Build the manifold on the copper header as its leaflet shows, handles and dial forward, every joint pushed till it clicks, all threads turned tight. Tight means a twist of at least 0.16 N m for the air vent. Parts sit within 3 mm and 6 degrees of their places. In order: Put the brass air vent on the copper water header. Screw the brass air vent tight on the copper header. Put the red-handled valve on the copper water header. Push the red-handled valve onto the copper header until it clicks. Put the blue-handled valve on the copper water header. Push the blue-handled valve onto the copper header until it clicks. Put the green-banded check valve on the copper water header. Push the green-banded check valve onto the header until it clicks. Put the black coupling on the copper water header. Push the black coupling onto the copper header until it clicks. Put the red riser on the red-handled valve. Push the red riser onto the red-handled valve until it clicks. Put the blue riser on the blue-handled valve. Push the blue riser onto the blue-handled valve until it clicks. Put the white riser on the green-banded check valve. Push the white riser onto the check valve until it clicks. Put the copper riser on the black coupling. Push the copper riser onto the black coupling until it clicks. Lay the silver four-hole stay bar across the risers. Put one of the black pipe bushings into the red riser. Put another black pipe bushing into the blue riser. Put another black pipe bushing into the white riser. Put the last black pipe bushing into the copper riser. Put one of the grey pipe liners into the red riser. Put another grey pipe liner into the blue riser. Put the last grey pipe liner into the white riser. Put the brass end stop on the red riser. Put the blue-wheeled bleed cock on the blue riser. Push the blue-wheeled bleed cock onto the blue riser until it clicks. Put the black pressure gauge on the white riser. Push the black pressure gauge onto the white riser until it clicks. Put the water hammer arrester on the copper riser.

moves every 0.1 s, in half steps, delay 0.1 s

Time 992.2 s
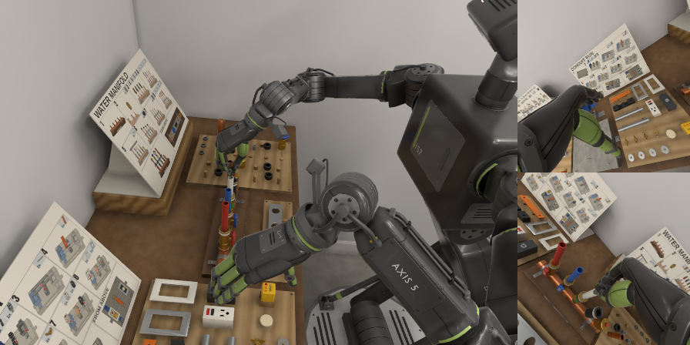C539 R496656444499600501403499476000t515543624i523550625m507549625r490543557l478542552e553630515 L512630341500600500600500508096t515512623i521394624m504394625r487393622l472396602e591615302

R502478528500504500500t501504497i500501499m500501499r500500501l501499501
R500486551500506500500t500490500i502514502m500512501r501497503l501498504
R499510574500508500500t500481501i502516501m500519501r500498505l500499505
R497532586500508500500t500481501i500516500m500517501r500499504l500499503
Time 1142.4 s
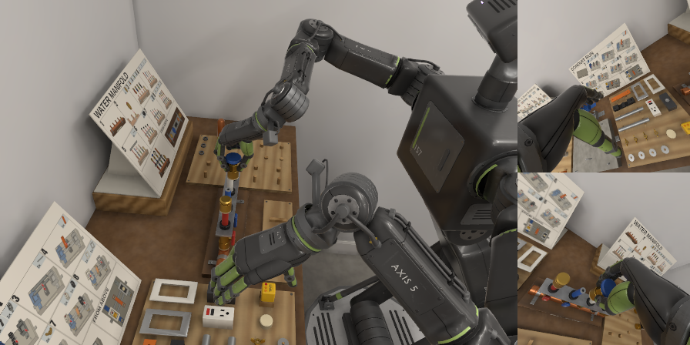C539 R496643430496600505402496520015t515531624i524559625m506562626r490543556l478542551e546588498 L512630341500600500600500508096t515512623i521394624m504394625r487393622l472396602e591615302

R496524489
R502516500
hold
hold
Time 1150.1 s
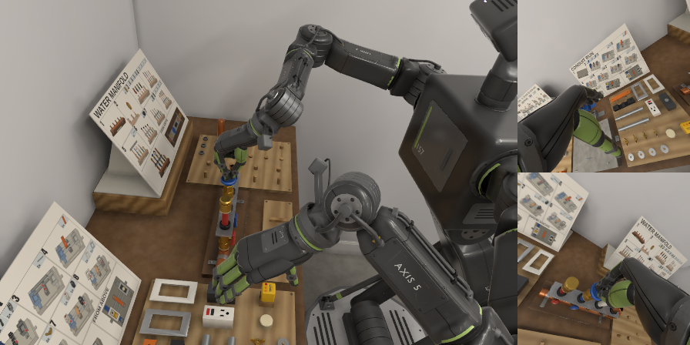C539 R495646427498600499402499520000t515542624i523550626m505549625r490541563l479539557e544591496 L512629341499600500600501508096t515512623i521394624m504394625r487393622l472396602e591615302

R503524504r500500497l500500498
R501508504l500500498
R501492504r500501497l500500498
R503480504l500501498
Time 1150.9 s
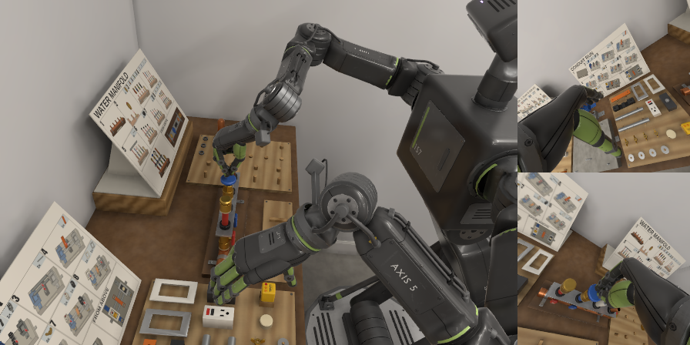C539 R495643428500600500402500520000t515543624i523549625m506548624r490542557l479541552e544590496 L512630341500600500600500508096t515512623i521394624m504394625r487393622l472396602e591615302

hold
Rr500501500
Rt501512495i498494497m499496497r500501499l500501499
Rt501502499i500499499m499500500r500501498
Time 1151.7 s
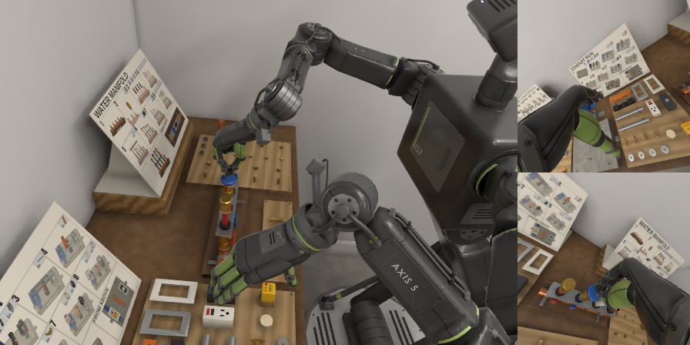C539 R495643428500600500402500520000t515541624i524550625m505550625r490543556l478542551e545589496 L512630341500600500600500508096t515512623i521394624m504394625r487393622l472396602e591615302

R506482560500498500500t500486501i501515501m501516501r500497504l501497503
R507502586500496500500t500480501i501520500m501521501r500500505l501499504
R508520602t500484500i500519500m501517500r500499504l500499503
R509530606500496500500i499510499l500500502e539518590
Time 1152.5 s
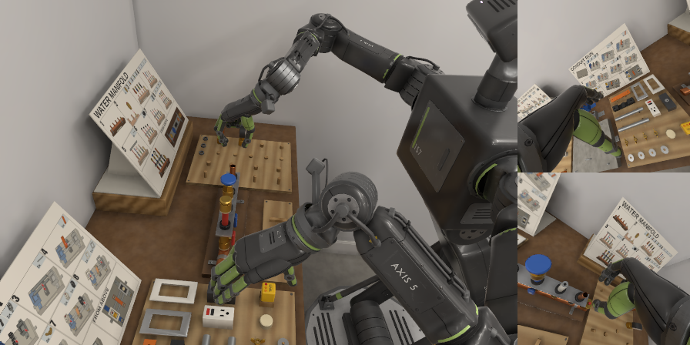C539 R497645460499600500401499516037t515521624i524573625m506573625r490540564l478539557e558593527 L512630341500600500600500508096t515512623i521394624m504394625r487393622l472396602e591615302

R509530604e562522567
R507530605500496500500l500500501e565520560
R508530602
R508528602500498500500
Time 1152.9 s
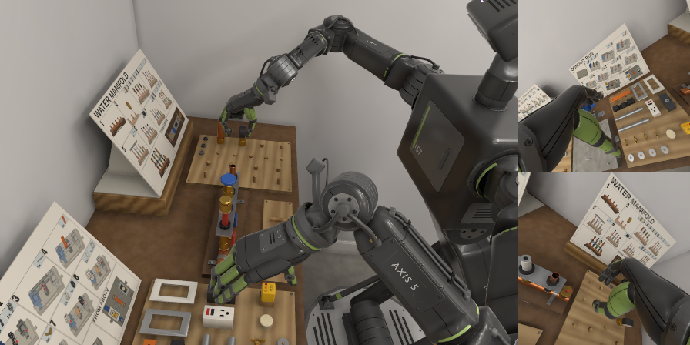C539 R499652482499600500401499514038t515521624i524573625m506573625r490540566l479539559e572598542 L512630341500600500600500508096t515512623i521394624m504394625r487393622l472396602e591615302

R508528602500496502500
R508528602500496502500
R509528604500496500500
R508528600
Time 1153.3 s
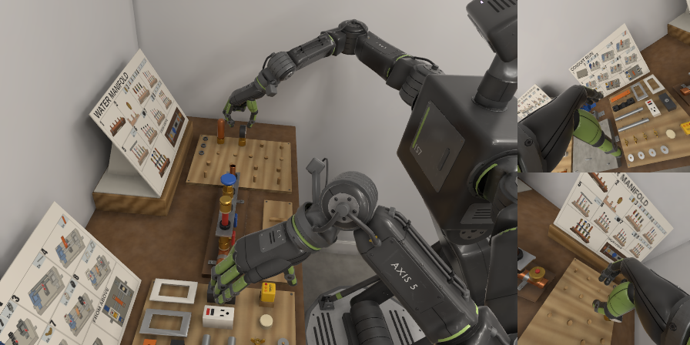C539 R500660508499600500401499511038t515521624i524573625m506573625r490541566l479539559e587603552 L512630341500600500600500508096t515512623i521394624m504394625r487393622l472396602e591616302

R508530600500498500500
R508530602500496500500
R509530596500496502500
R508536580500498502500
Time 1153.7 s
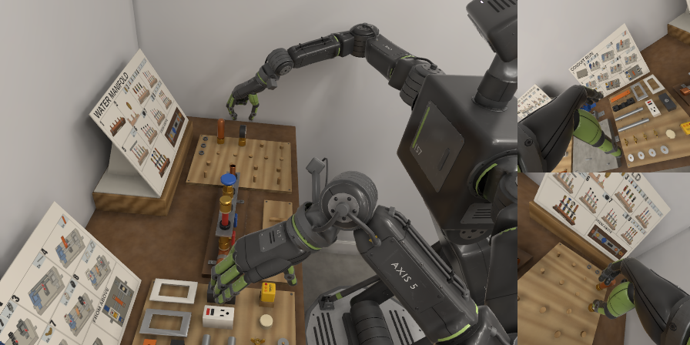C539 R502667531499600500400499508038t515521624i524573625m506573625r490541566l479539559e597606556 L512630341500600500600500508096t515512623i521394624m504394625r487393622l472396602e591616302

R506544558500498500500
R504540530
R502532512
R502516500
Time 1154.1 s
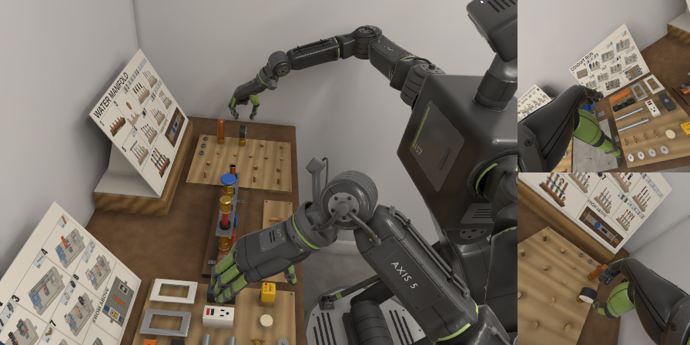C539 R503676545499600500400499506038t515521624i524573625m506573625r490541566l479539559e600608557 L512630342500600500600500508096t515512623i521394624m504394625r487393622l472396602e591616302

hold
hold
hold
R502498500
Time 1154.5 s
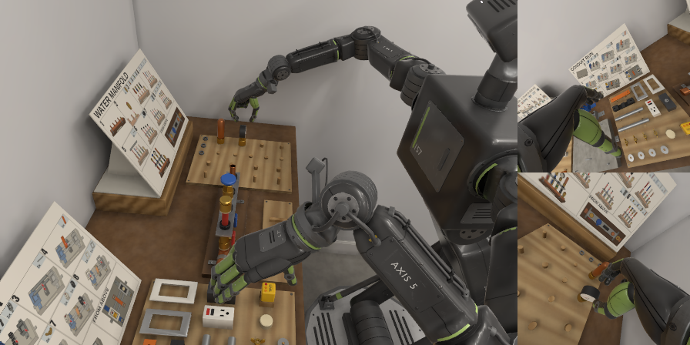C539 R503678545499600500400499506038t515521624i524573625m506573625r490541566l479539559e600608557 L512630342500600500600500508096t515512623i521394624m504394625r487393622l472396602e591616302

hold
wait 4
R501496496e496494501
R501496494e496494501
Re496496499
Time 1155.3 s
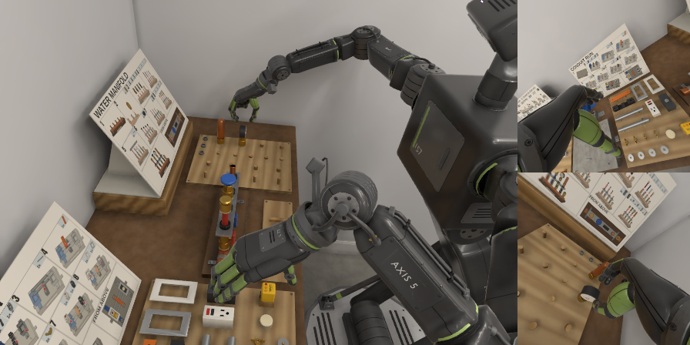C539 R503678545498600500400498506038t515521624i524573625m506573625r490541566l479539559e599608557 L512630342500600500600500508096t515512623i521394624m504394625r487393622l472396602e591615302

hold
hold
R504510499
R504522499
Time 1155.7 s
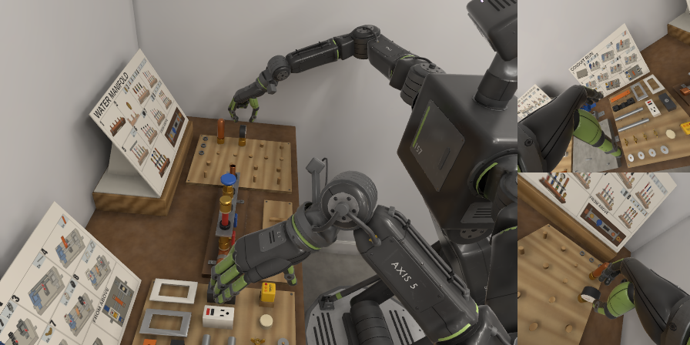C539 R503678544499600500400498506038t515521624i524573625m506573625r490541566l479539559e599607556 L512630342500600500600500508096t515512623i521394624m504394625r487393622l472396602e591615302

R502534500
R502540500
R502536500
R502526500
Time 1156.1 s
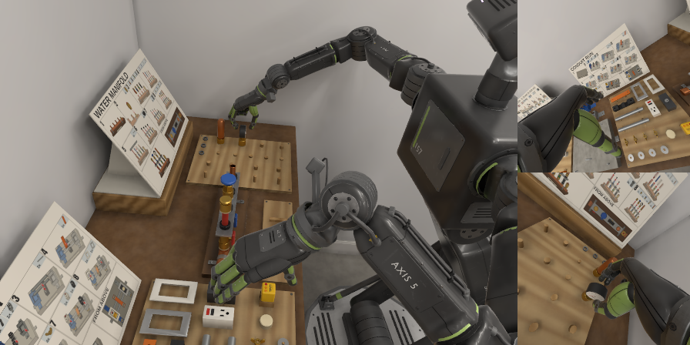C539 R503687545499600501400499506038t515521624i524573625m506573625r490541566l479539559e597609556 L512630342500600500600500508096t515512623i521394624m504394625r487393622l472396602e591615302

hold
R504502497
hold
Rt500505500i500495500m500495500
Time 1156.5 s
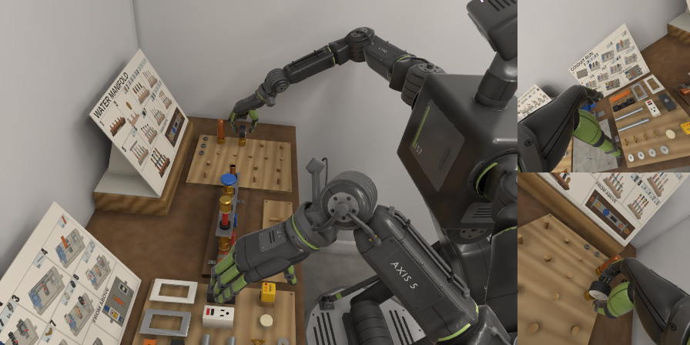C539 R503690545499600501400498506038t515521624i524573625m506573625r490541566l479539559e596609555 L512630342500600500600500508096t515512623i521394624m504394625r487393622l472396602e591615302

hold
Ri500495500m500494500
Rt500504500i500495500m500494500
Ri500495500m500494500
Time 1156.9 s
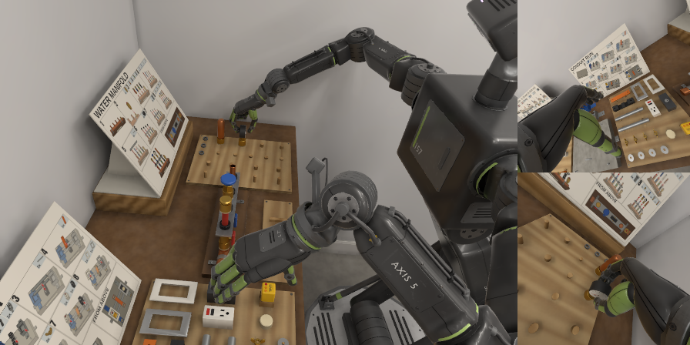C539 R503690545499600501400499506028t515525624i524568625m506568626r490541566l479539559e596609555 L512630342500600500600500508096t515512623i521394624m504394625r487393622l472396602e591615302

Rt500504500i500495500m500494500
Rt500504500i500495500m500494500
Rt500499500i500495500m500499499
R502498500t500503499i500499499m500497498
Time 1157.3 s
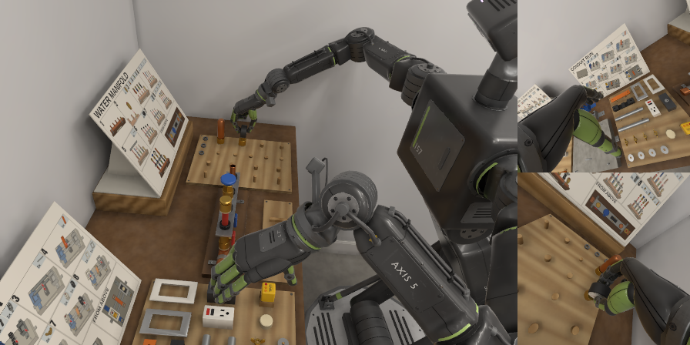C539 R503690545498600501400498506020t515528625i524562626m507562626r490541566l479539559e596609555 L512630342500600500600500508096t515512623i521394624m504394625r487393622l472396602e591615302

Rt501511497i499497498m499495497r500500498l500500498
Rt501518495i499495498m499493497r500500497
Rt501518495i499493498m499492497r500500497l501500497
Ri499492498r500500497
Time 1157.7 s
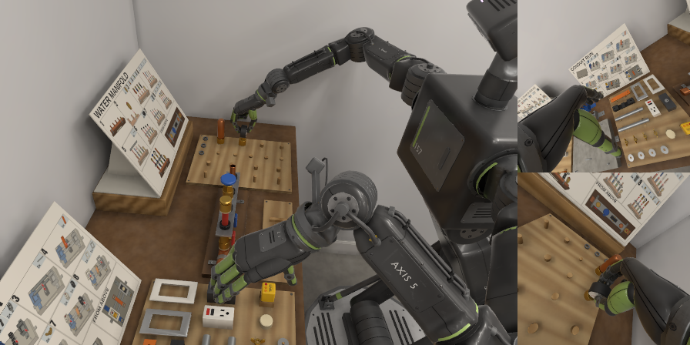C539 R503690545499600501400499506018t516529624i524562625m506562625r490541564l478539558e596609555 L512630342500600500600500508096t515512623i521394624m504394625r487393622l472396602e591615302

Rm500491497r500500497l501501498
Rr500500497l501501498
Rr500500497l500500498
Rl500500498
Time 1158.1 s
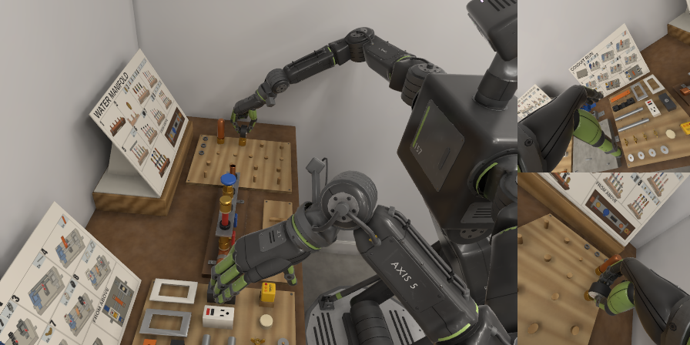C539 R503690545498600501400498506017t515529624i524562625m506561625r490540560l479540555e596609555 L512630342500600500600500508096t515512623i521394624m504394625r487393622l472396602e591615302

R502496498r500501497l500500498
R502488500
R502478500l500501498
R502470500
R502466498r500501499
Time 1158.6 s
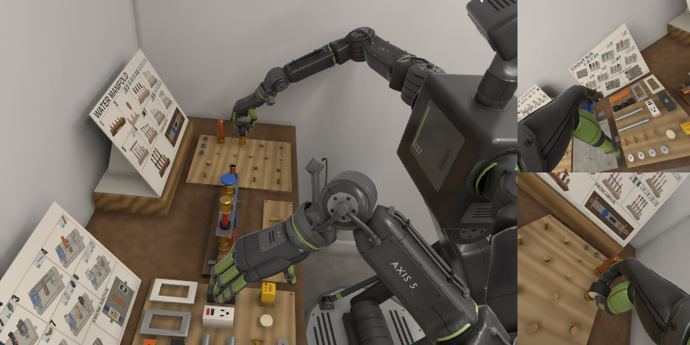C539 R503688545499600501400499506017t515529624i524562625m506561626r490541557l479540552e596609556 L512630342500600500600500508096t515512623i521394624m504394625r487393622l472396602e591615302

R501454494
R501442485
R499432465
R497428445502500500500
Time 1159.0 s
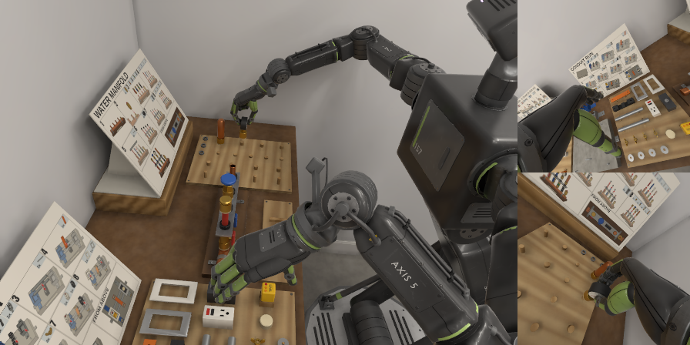C539 R503679543498600500400498506017t515529624i524562625m506561626r490542556l478541551e599608556 L512630342500600500600500508096t515512623i521394624m504394625r487393622l472396602e591615302

R495436424
R496450407e469484490 Le498498500
R497460403
R494458401
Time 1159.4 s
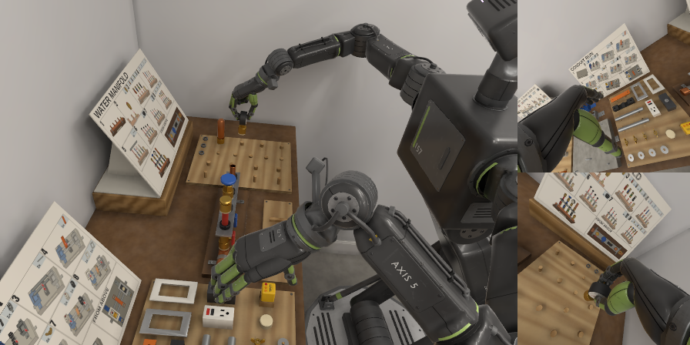C539 R502666528499600501400499506017t515529624i524561625m506561626r490542556l478541551e596605556 L512630342500600500600500508096t515512623i521394624m504394625r487393622l472396602e591615302

R496460399
R494460401
R495460403
R495458403e440476465
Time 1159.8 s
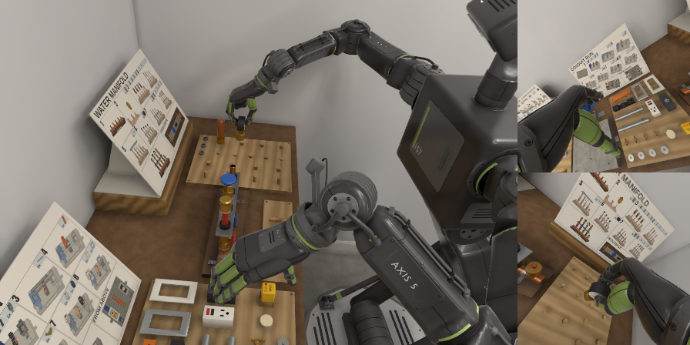C539 R500659509499600501400499506017t515529624i524561625m506561626r490542556l478541551e586602551 L512630341500600500600500508096t515512623i521394624m504394625r487393622l472396602e591615302

R496460401e439470459
R496460401e438472453
R497460403e436476446
R495460403500498500500e439472441
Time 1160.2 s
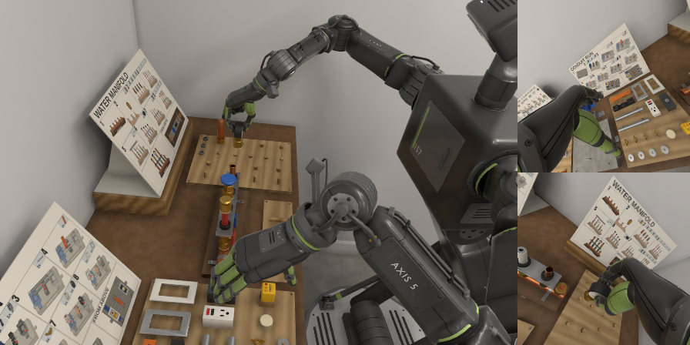C539 R499650484499600500400499506017t515529624i524561625m506561626r490542556l478541551e572597542 L512630341500600500600500508096t515512623i521394624m504394625r487393622l472396602e591615302

R495462403e442470436
R495460403e445472431
R495458405e448474425
R496464407e454474424
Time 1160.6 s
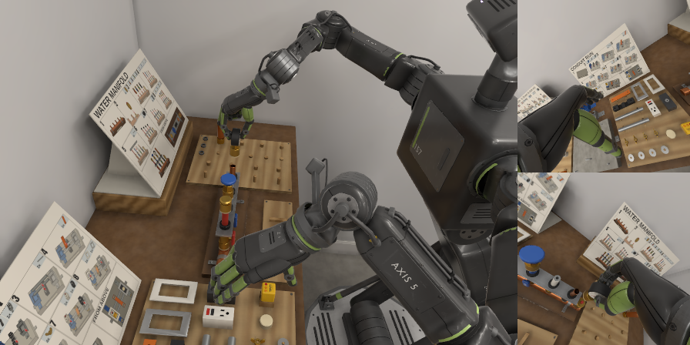C539 R497643465499600500400499505017t515529624i524561625m506561626r490542556l478541551e560591529 L512630341500600500600500508096t515512623i521394624m504394625r487393622l472396602e591615302

R496482417
R497502435
R499518464
R502522489
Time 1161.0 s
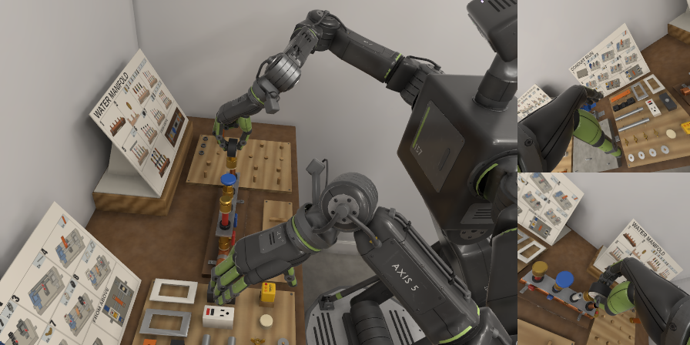C539 R496638444500600501400500505017t515529624i524561625m506561626r490542556l478541551e551587514 L512630341500600500600500508096t515512623i521394624m504394625r487393622l472396602e591615302

R504514501
R503502504
hold
R502498502
